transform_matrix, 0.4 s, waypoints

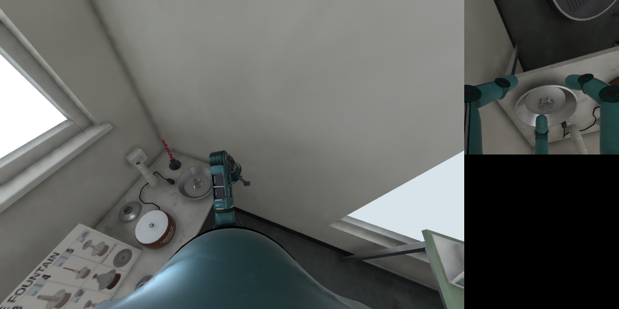R 482 31 178, 0 21 -98, -40 90 19, 73, tips 0 -45 152, 39 22 153, -39 22 153. Base. Head 0 51. Camera 106 0 880, 63 0 -78, 0 -100 0
matrix: -0.918 -0.396 0.004 0.482 -0.387 0.898 0.209 0.031 -0.086 0.190 -0.978 0.178; gripper: 0.073; thumb: 0.000 -0.045 0.152; index: 0.039 0.022 0.153; middle: -0.039 0.022 0.153
base: 0.000 0.000 0.000
head: -0.001 0.892

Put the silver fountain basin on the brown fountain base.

matrix: -0.918 -0.396 0.005 0.482 -0.387 0.898 0.209 0.031 -0.087 0.190 -0.978 0.144; thumb: 0.000 -0.045 0.153; index: 0.039 0.023 0.153; middle: -0.039 0.023 0.153
